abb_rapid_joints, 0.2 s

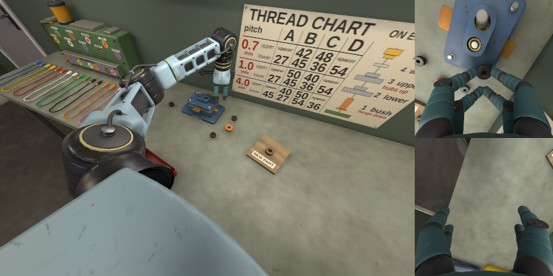R joints 168 50 -147 116 -47 87 172, 376 -249 270, -1 0 -100, 66 75 -1, 112, tips 19 -66 131, 19 66 131, -19 66 131, -19 -66 131. L joints 63 57 -50 75 -109 101 52, 530 425 82, 1 0 -100, 75 66 0, 19, tips 20 17 130, 19 -18 131, -19 -6 130, -19 4 131. Torso joints 682. Base. Head 47 52. Camera 105 55 515, 41 44 -79, 73 -68 0
T_ROB_R: MoveAbsJ [168.1,49.8,-146.6,116.1,-46.9,86.7,172.0], vmax, fine, tool0;
T_ROB_R: g_MoveTo 111.7;
T_ROB_R: Set_thumb [18.6,-65.9,131.1];
T_ROB_R: Set_index [18.6,65.7,131.2];
T_ROB_R: Set_middle [-18.6,65.7,131.2];
T_ROB_R: Set_ring [-18.6,-65.7,131.2];
T_ROB_L: MoveAbsJ [62.5,57.1,-49.5,75.1,-108.7,101.4,52.0], vmax, fine, tool0;
T_ROB_L: g_MoveTo 18.7;
T_ROB_L: Set_thumb [19.8,17.3,130.1];
T_ROB_L: Set_index [18.6,-17.5,130.9];
T_ROB_L: Set_middle [-18.6,-5.6,130.2];
T_ROB_L: Set_ring [-18.6,3.8,130.6];
Set_torso [682.4];
Set_base [0.0,0.0,0.0];
Set_head [46.8,52.5];

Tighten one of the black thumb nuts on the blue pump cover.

T_ROB_L: MoveAbsJ [62.5,57.7,-49.9,76.0,-108.1,101.3,45.6], vmax, fine, tool0;
T_ROB_L: g_MoveTo 3.6;
T_ROB_L: Set_thumb [18.9,-6.6,119.1];
T_ROB_L: Set_index [18.6,19.9,107.9];
T_ROB_L: Set_middle [-18.6,28.3,105.2];
T_ROB_L: Set_ring [-18.6,-31.1,103.6];
Set_base [-0.3,0.0,0.0];
